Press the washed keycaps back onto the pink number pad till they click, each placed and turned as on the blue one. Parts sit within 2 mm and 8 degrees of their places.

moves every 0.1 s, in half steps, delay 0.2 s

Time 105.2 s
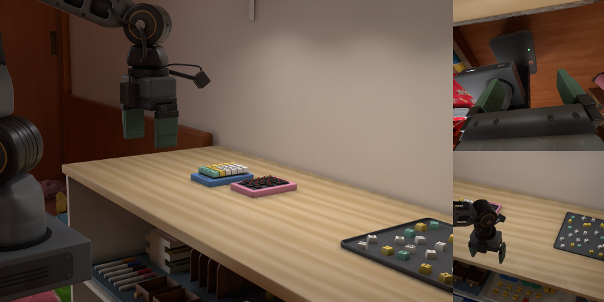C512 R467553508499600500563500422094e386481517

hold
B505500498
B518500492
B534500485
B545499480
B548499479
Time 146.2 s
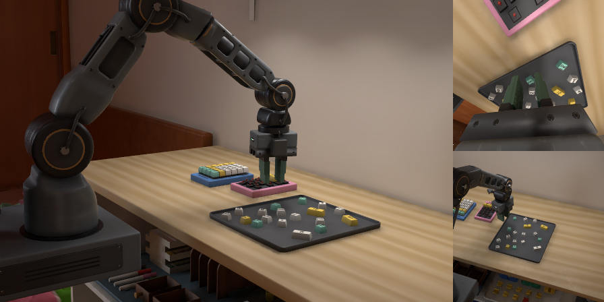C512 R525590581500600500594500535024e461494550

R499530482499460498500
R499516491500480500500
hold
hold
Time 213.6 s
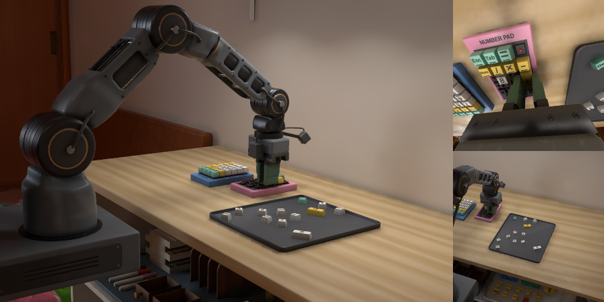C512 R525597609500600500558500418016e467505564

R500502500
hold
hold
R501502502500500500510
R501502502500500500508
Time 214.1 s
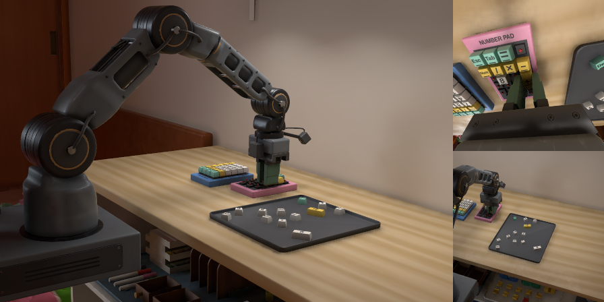C512 R525597609499600500558500418016e467505564

hold
hold
R500488500
R500466500
R506456487500510500500
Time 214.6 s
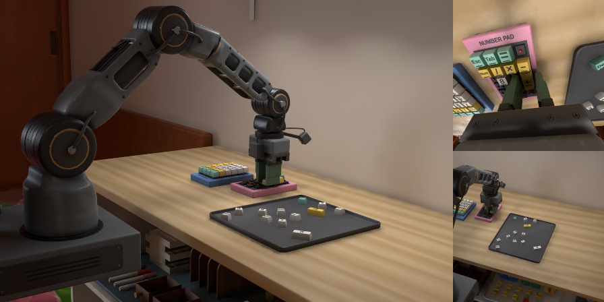C512 R525597609499600500558500418024e467505564

R518462464500528500500
R535476434500550500500
R550488409500572500500
R557500396500584500500
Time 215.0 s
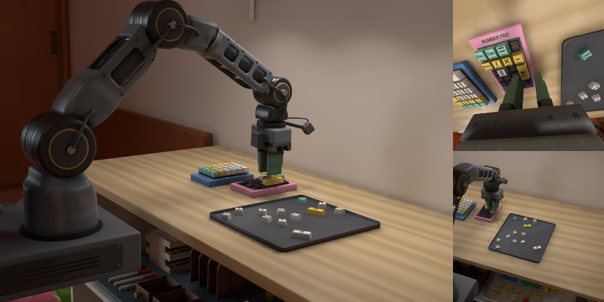C512 R527589604499600500545500411024e466501559

R559504388500588500500
R556512394500584500500
R549526407500574500500
R540534427497558499500
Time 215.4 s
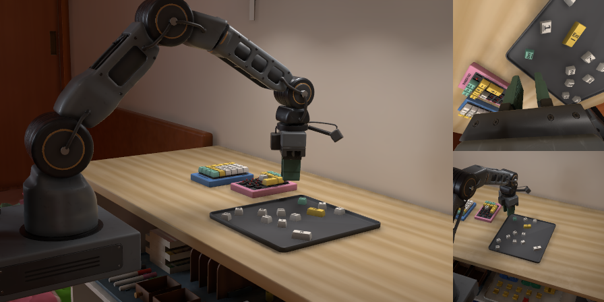C512 R538589584499600500492500400024e469501552

R527534449497540499500
R516524472500524500500
R505510490
hold
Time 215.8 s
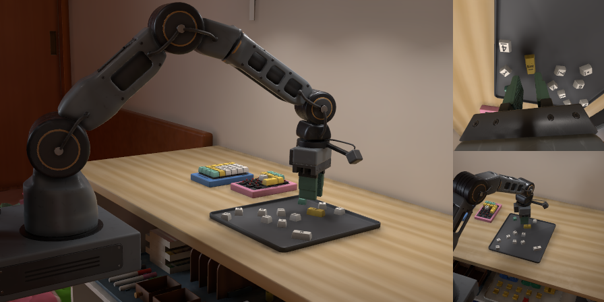C512 R546595567499600500449499414024e476504546

hold
hold
R500512500
R500526500
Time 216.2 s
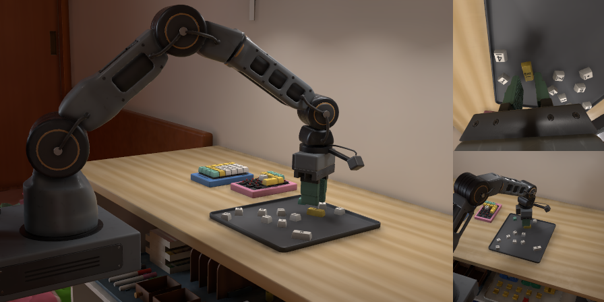C512 R547596566499600500446500416024e476505545

R500528500
R500520500
R500512500
hold
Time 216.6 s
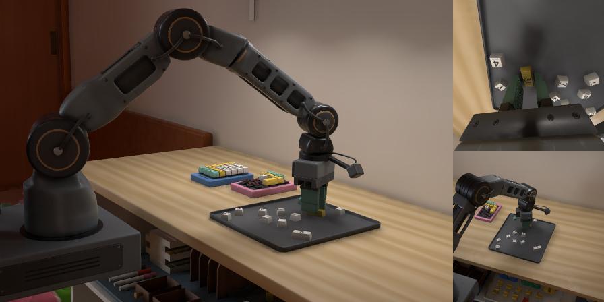C512 R547601566499600500446500416024e478507546

hold
hold
R500500500500500500497
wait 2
R500500500500500500497
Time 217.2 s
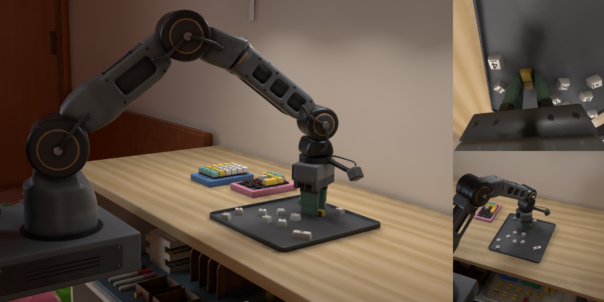C512 R547602566499600500446500416024e478507546

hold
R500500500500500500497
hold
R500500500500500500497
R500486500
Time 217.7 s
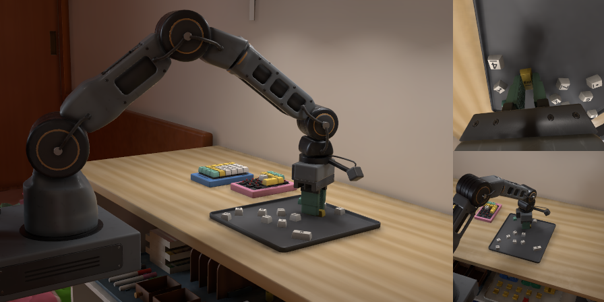C512 R547602566499600500446500416017e478507546

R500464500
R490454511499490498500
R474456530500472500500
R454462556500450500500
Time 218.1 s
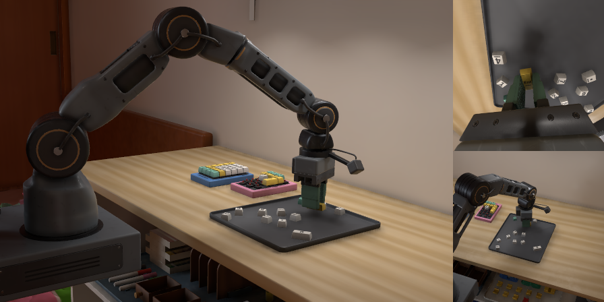C512 R547597566499600500447500415017e477506545

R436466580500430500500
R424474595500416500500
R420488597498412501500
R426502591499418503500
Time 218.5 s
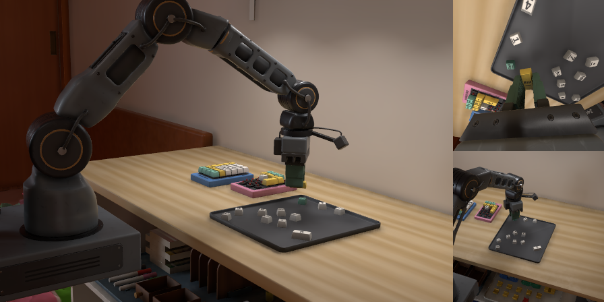C512 R536589580500600500487500401017e469499549

R436508580501426502500
R449514563501442502500
R463522543500460500500
R479522527500476500500
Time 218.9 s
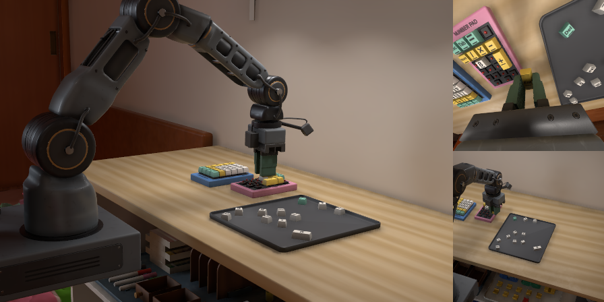C512 R521589599500600499545500411017e461497556

hold
R499502503
R502500499503500501497
hold
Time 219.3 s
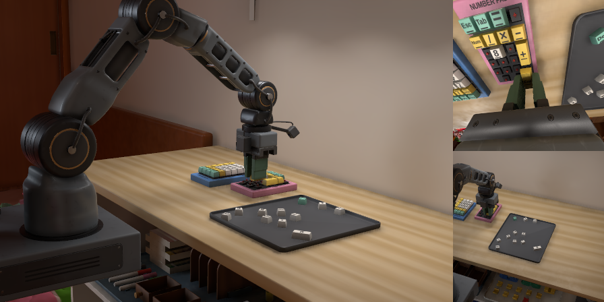C512 R517593604500600499558499419016e460497560

R499500498500502500500
hold
R500500500
hold
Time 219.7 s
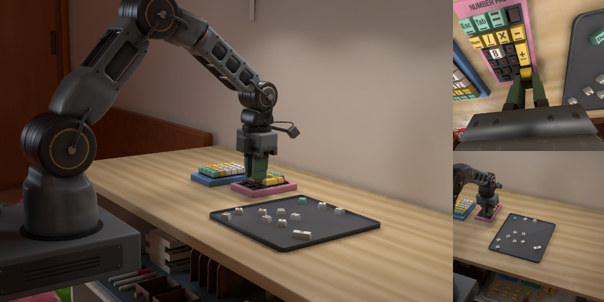C512 R517593603499600500558500418016e460497560

hold
R500506500
R503514501
R503520501
R500518500
R500512500
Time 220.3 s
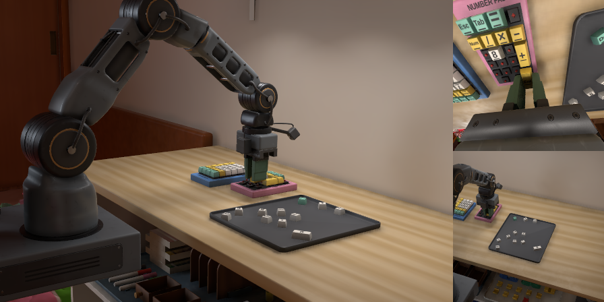C512 R517594603499600500557500418016e461498560

hold
hold
R500498500
hold
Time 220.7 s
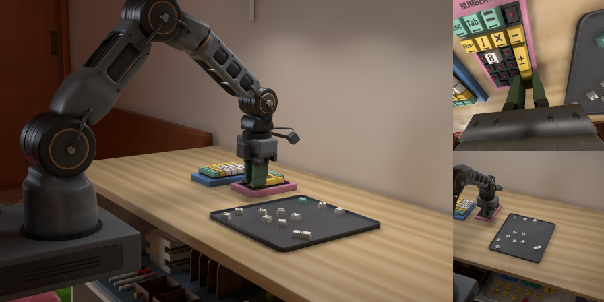C512 R517597603499600500557500418016e462499561

hold
hold
R500500500500500500508
hold
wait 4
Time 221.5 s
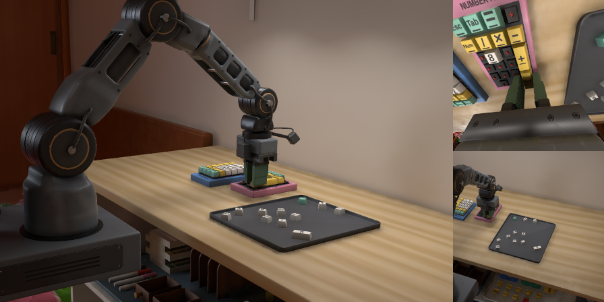C512 R517596603499600500557500418023e462499561

R500496500
R500488500
R500484500
hold
hold
